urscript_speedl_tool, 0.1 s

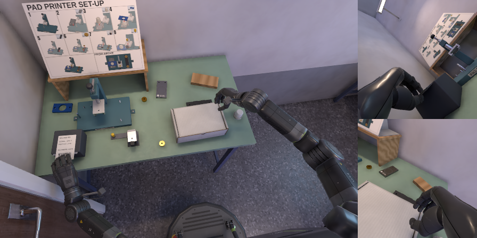R 230 861 522, -27 96 -6, -23 0 97, 22, tips 15 29 124, 21 66 125, 4 66 125, -12 66 121, -27 68 109. L -425 926 276, -47 43 77, 5 88 -46, 1, tips 15 -39 125, 22 -56 126, 4 -54 126, -13 -54 121, -27 -56 109. Base. Camera 1004, 5 89 46, 100 -5 0

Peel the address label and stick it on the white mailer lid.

speedl(in_tool([0.000, 0.000, 0.000, 0.00, 0.00, 0.00]), a=5) # right
rq_move(195) # right
set_thumb([0.000, 0.000, 0.000]) # right
set_index([0.000, 0.000, 0.000]) # right
set_middle([0.000, 0.000, 0.000]) # right
set_ring([0.000, 0.000, 0.000]) # right
set_little([0.000, 0.000, 0.000]) # right
speedl(in_tool([0.000, 0.000, 0.000, 0.00, 0.00, 0.00]), a=5) # left
rq_move(255) # left
set_thumb([0.005, -0.046, -0.022]) # left
set_index([0.000, 0.016, -0.009]) # left
set_middle([0.000, 0.010, -0.006]) # left
set_ring([0.000, 0.000, 0.000]) # left
set_little([0.000, 0.000, 0.000]) # left
set_base([0.000, 0.000, 0.00])
